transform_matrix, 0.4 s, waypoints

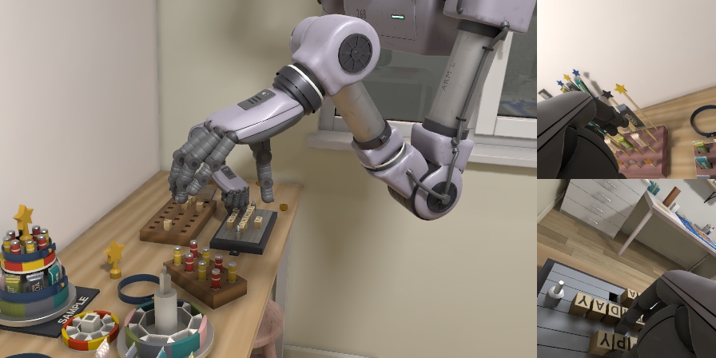R 204 -444 48, -1 2 -100, -61 79 3, 5, tips 15 32 124, 22 59 126, 5 45 63, -12 42 56, -28 40 51. L 439 260 394, 17 0 -99, -99 0 -17, 96, tips 15 12 123, 26 -105 124, 5 -106 125, -16 -106 122, -40 -102 103. Base. Camera 604 833 620, -34 -88 -33, -94 35 5
right matrix: -0.791 -0.611 -0.012 0.204 -0.611 0.791 0.023 -0.444 -0.004 0.025 -1.000 0.048; gripper: 0.005; thumb: 0.015 0.032 0.124; index: 0.022 0.059 0.126; middle: 0.005 0.045 0.063; ring: -0.012 0.042 0.056; little: -0.028 0.040 0.051
left matrix: 0.002 -0.985 0.170 0.439 -1.000 -0.002 0.000 0.260 0.001 -0.170 -0.985 0.394; gripper: 0.096; thumb: 0.015 0.012 0.123; index: 0.026 -0.105 0.124; middle: 0.005 -0.106 0.125; ring: -0.016 -0.106 0.122; little: -0.040 -0.102 0.103
base: 0.000 0.000 0.000

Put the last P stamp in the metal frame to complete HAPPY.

right matrix: -0.806 -0.590 -0.041 0.205 -0.591 0.807 0.014 -0.444 0.025 0.036 -0.999 0.069; gripper: 0.009; thumb: 0.015 0.028 0.124; index: 0.022 0.063 0.126; ring: -0.012 0.043 0.056; little: -0.027 0.040 0.051
